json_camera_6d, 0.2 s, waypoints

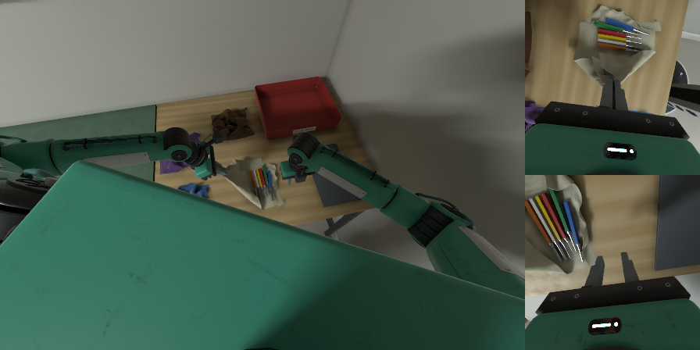R 117 22 772, 1 46 89, 98 -18 9, 31. L -141 -13 734, 44 33 84, 21 87 -45, 2. Base. Head 18 62. Camera 779, 0 -47 -88
{"right": {"position": [0.117, 0.022, 0.772], "rotation": [-0.202, -0.868, 0.454, 0.979, -0.181, 0.089], "gripper": 0.031}, "left": {"position": [-0.141, -0.013, 0.734], "rotation": [0.876, -0.370, -0.308, 0.206, 0.867, -0.454], "gripper": 0.002}, "base": [0.000, 0.000, 0.000], "head": [0.315, 1.082]}

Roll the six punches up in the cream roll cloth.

{"right": {"position": [0.080, -0.013, 0.807], "rotation": [-0.202, -0.867, 0.455, 0.979, -0.180, 0.092], "gripper": 0.028}, "left": {"position": [-0.133, -0.018, 0.727], "rotation": [0.860, -0.383, -0.337, 0.206, 0.865, -0.457], "gripper": 0.001}, "base": [0.000, 0.000, 0.000], "head": [0.313, 1.083]}
